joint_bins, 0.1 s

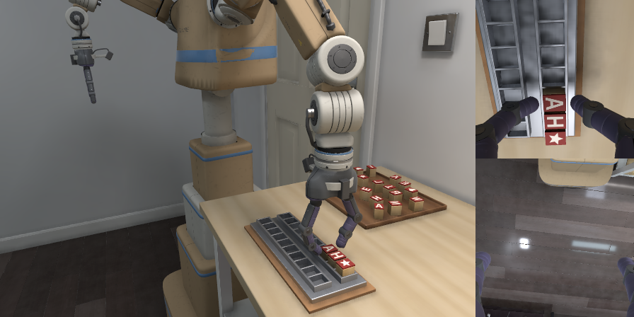R joints 121 9 -122 99 -59 26 89, 388 -129 251, 0 0 -100, 0 100 0, 126, tips 0 -74 146, 0 74 147. L joints 120 68 127 85 26 16 108, 66 681 53, 0 0 -100, -100 7 0, 32, tips 0 24 146, 0 -24 147. Torso joints 579. Base. Camera 411 1083 395, -38 -86 -33, -91 42 -5

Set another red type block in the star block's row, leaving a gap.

128 128 128 128 128 128 128 255 128 128 128 128 128 128 132 124 119 132 133 127 129 63 128 128 128 128 128 128 128 128 128 128
